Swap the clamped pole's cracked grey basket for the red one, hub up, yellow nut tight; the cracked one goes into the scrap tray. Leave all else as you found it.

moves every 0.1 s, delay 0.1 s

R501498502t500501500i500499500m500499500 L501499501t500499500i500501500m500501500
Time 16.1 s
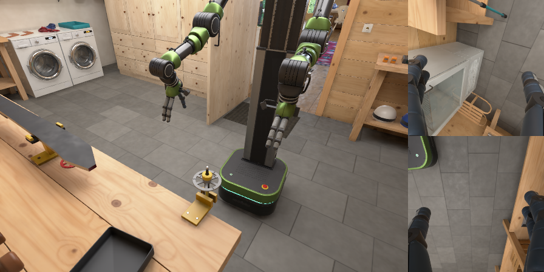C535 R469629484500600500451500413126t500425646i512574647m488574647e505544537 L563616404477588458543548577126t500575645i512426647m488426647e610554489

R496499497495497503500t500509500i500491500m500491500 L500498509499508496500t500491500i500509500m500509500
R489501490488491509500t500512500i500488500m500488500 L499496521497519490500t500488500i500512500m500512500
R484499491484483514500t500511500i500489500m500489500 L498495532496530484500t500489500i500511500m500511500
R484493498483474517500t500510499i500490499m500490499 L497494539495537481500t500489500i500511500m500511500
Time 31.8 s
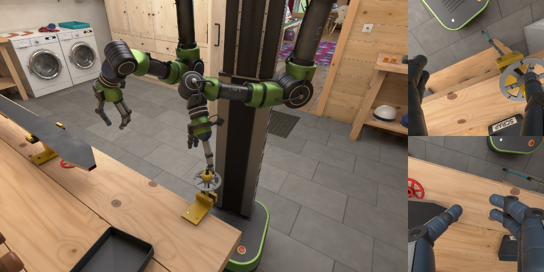C535 R425605417500600500597500476038t500472646i512527647m488527647e486578481 L499626398501600500543499410126t500577645i512426646m488426646e576578428

L477500481
L489500476
L501499476t500503499
L512499480t500505498
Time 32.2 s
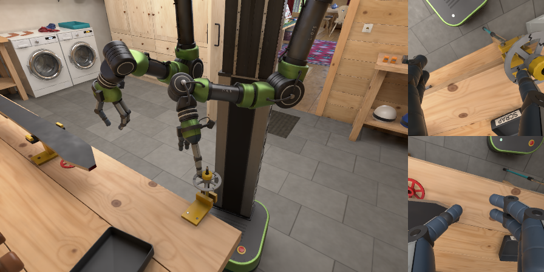C535 R424605417501600500597499476038t500472646i512527647m488527647e486578481 L491626392500600500541500409126t500570648i512426646m488426646e569577426

L520499486t500506497
L525499493t500507497
L528500501t500508496
L528500510t500505498
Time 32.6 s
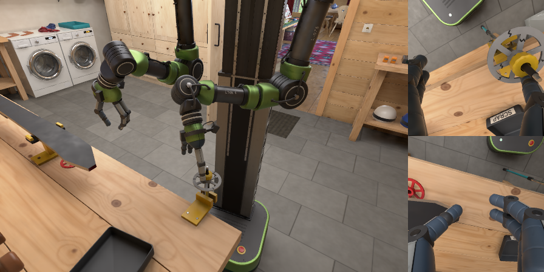C535 R424605416501600500597499476038t500472646i512527647m488527647e486578481 L495625387499600500539500408126t500576645i512426646m488426646e571578426

L521500518
L512500523t500497501
L501499524t500495502
L492500522t500494503
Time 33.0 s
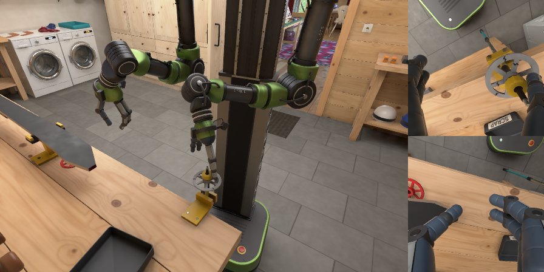C535 R426605417500600500597500476038t500472646i512527647m488527647e486578481 L502625392500600500541500409126t500580643i512426646m488426646e578578428

L484500517t500494503
L478499511t500493503
L475499502t500493503
L473499492
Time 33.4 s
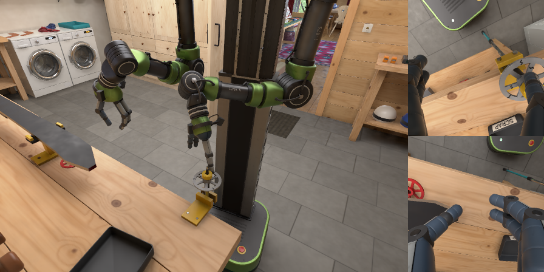C535 R425605417500600500597500476038t500472646i512527647m488527647e486578481 L499625398501600500543499410126t500577645i512426646m488426646e576578428

L478500482t500498501
L490500477t500501500
L502499476t500503499
L512499479t500506498
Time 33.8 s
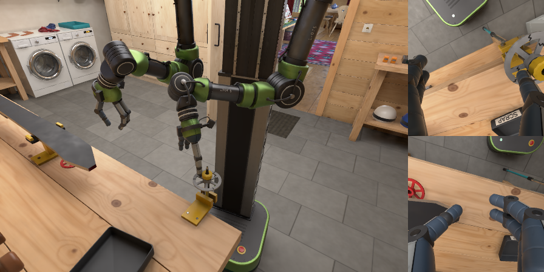C535 R424605417501600500597499476038t500472646i512527647m488527647e486578481 L491625393500600500541500409126t500569648i512426646m488426646e569577426

L515499485t500506497
L514499492t500508497
Lt500508497
hold
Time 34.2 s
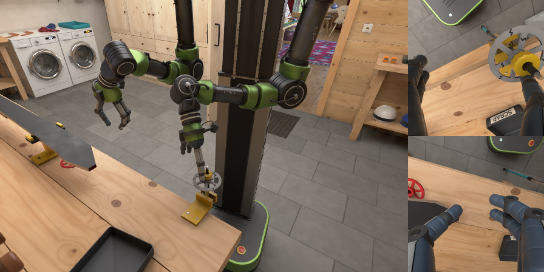C535 R425605416501600500597499476038t500472646i512527647m488527647e486578481 L494625387500600500539500408126t500575646i512426646m488426646e570578426

L504500502t500502499
hold
Lt500498500
hold
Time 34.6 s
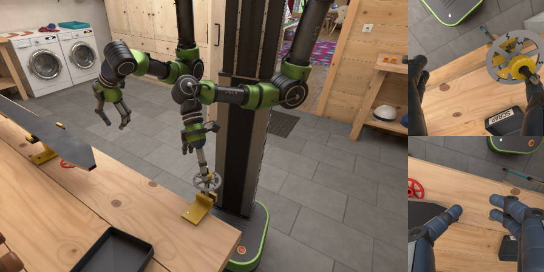C535 R425605417501600500597500476038t500472646i512527647m488527647e486578481 L495625387500600500540500408126t500579644i512426646m488426646e571578426

L503499501t500497501
L510499502t500496501
L517499503t500496502
L521500508t500496502
L521500514t500495503
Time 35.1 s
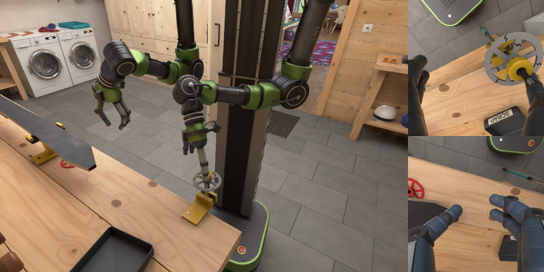C535 R425605416501600500597499476038t500472646i512527647m488527647e486578481 L497625387500600500540500408126t500578644i512426646m488426646e573578426

L515500521t500493503
L507500524t500492504
L497500525t500491504
L488500522t500491504
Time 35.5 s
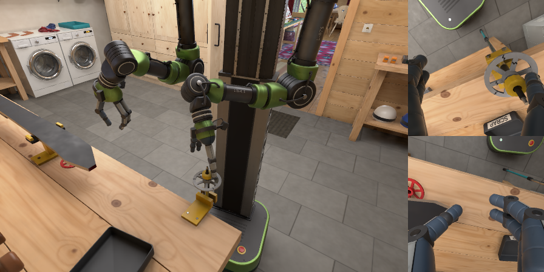C535 R425605416500600500597500476038t500472646i512527647m488527647e486578481 L502625392500600500541500409126t500579644i512426646m488426646e578578428

L480499516t500492503
L475499508t500494502
L474499497
L478500488t500501500
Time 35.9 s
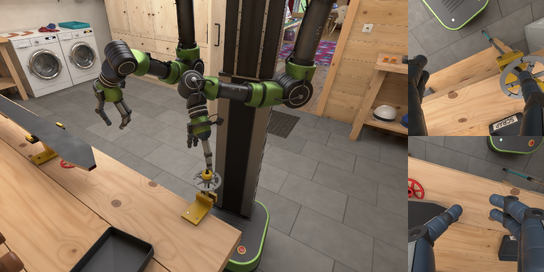C535 R425605417500600500597500476038t500472646i512527647m488527647e486578481 L498625398500600499542499409126t500570647i512426646m488426646e575578428

L489499481t500504498
L498499478t500505498
L508499479t500506498
L516499482t500508497
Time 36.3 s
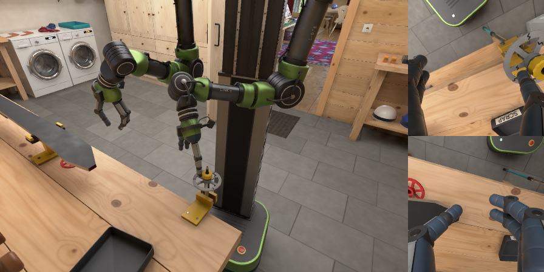C535 R425605417501600500597499476038t500472646i512527647m488527647e486578481 L491625392500600500540500409126t500569647i512426646m488426646e569577426

L522499488t500509497
L527500495t500508496
L528500506t500507497
L524500514t500501499
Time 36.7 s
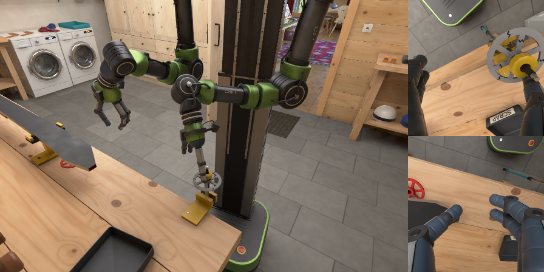C535 R424605416501600500597499476038t500472646i512527647m488527647e486578481 L497625387500600500539500408126t500579644i512426646m488426646e574578427

L515499521t500498501
L507500523t500496502
L496500523t500495502
L489500520t500494503
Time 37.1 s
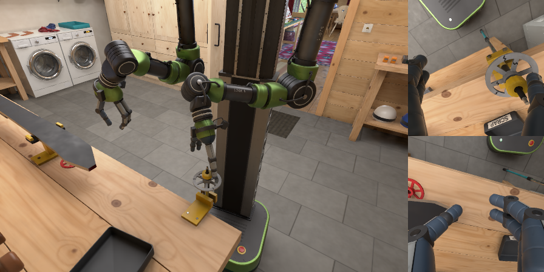C535 R425605417500600500597500476038t500472646i512527647m488527647e486578481 L502625392500600500541500409126t500581642i512426646m488426646e578578428

L481499515t500493503
L476499508t500492503
L474499497t500493503
L474499486
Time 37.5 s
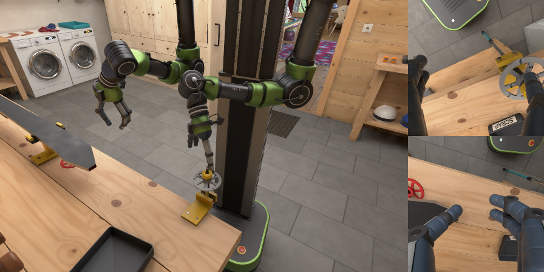C535 R425605417500600500597500476038t500472646i512527647m488527647e486578481 L499625398501600500543499410126t500577644i512426646m488426646e575578428

L484500478
L495499476t500502500
L508499478t500504499
L516499482t500506498
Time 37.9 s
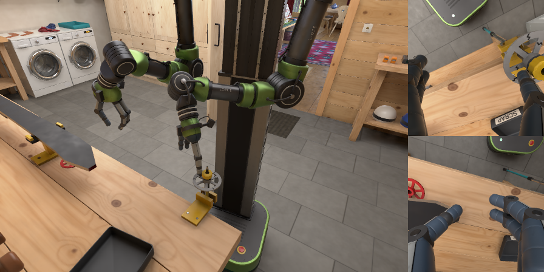C535 R424605417501600500597499476038t500472646i512527647m488527647e486578481 L491625392500600500541500409126t500569648i512426646m488426646e569577426

L523499489t500507497
L526500496t500508497
L528500506t500507497
L525499515t500502499
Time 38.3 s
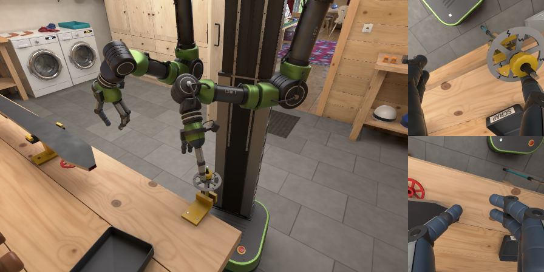C535 R424605416501600500597499476038t500472646i512527647m488527647e486578481 L495625387500600500539500408126t500577645i512426646m488426646e572578426

L517499521t500498500
L508500524t500496502
L497500523t500495502
L488500521t500494503
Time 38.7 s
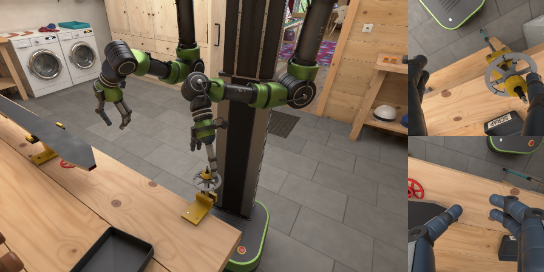C535 R426605417500600500597500476038t500472646i512527647m488527647e486578481 L502624392500600500540500409126t500580643i512426646m488426646e578578428

L480500515t500493503
L476500508t500493503
L474499496
L474499486
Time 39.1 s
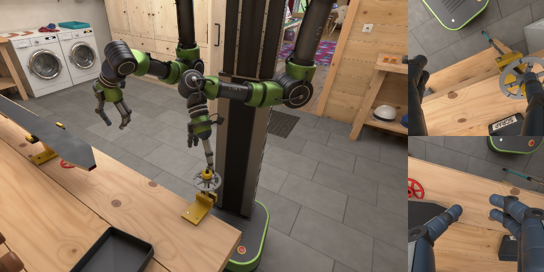C535 R425605417500600500597500476038t500472646i512527647m488527647e486578481 L499625398501600500543499410126t500576645i512426646m488426646e575578428

L485500479
L496500477t500502499
L508500478
L515499482t500504498
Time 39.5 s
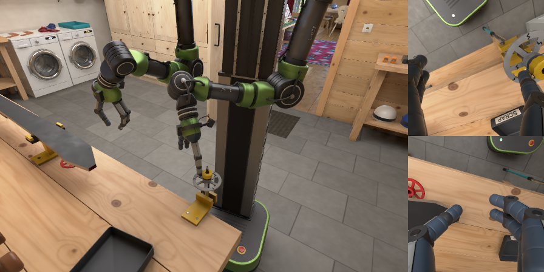C535 R424605417501600500597499476038t500472646i512527647m488527647e486578481 L491625393500600500541500409126t500571647i512426646m488426646e569577426

L515499489t500504498
Lt500504498
Lt500502500
hold
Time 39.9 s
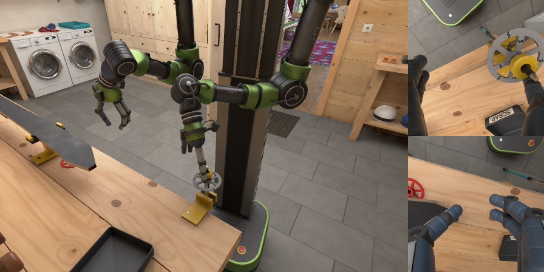C535 R425605416501600500597500476038t500472646i512527647m488527647e486578481 L495624387500600500540500408126t500576644i512426646m488426646e571578426

Lt500498501
Lt500497502
Lt500496502
Lt500496502
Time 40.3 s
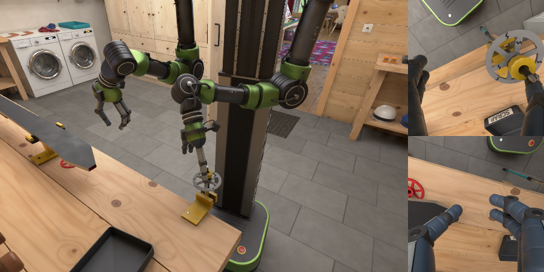C535 R425605416501600500597499476038t500472646i512527647m488527647e486578481 L495624387500600500540500409126t500578644i512426646m488426646e571578426

Lt500495502
L503500498t500495502
L506500492t500494502
L508500489
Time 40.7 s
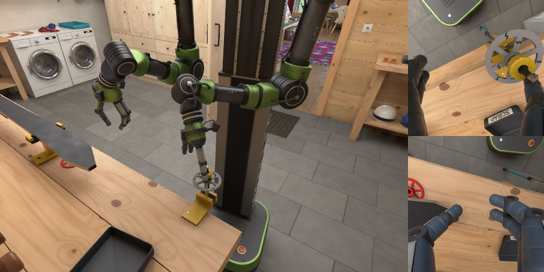C535 R425605416501600500597500476038t500472646i512527647m488527647e486578481 L495624387500600500540500408126t500577645i512426646m488426646e571578426

hold
Lt500501500
Lt500502499
Lt500503499
